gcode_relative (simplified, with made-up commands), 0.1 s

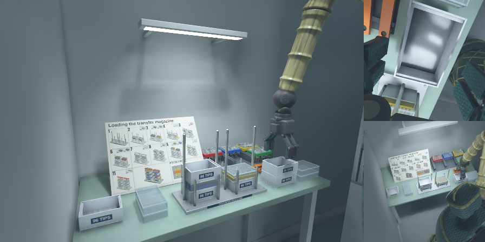R 442 -497 133, 0 -1 -100, -91 41 0, 98. Base. Camera 216 389 423, 65 -74 -18, -75 -66 0

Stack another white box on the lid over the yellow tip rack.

G91 G1 X-0.2 Y-0.4 Z-7.8
